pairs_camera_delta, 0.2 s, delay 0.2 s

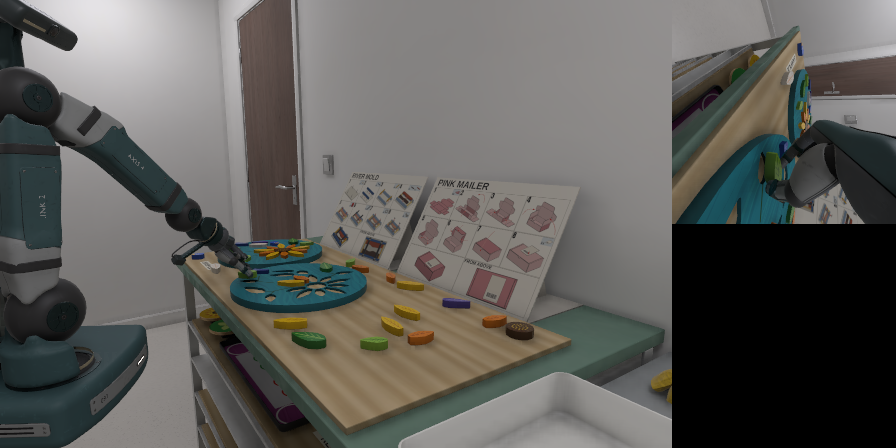R -222 118 1112, 68 70 23, -17 -15 97, 10, tips 15 28 124, 16 63 126, 7 44 67. Base. Camera 362, -3 -98 -17

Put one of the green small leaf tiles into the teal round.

position x=+1 y=+1 z=+1 rotation rx=+1.3 ry=-0.4 rz=-2.2 grip=-10 thumb thumb_x=+0 thumb_y=+6 thumb_z=-1 index index_x=+1 index_y=-6 index_z=-1 middle middle_x=+0 middle_y=+0 middle_z=+0 | base forward=+0 left=+0 turn_left=+0.0
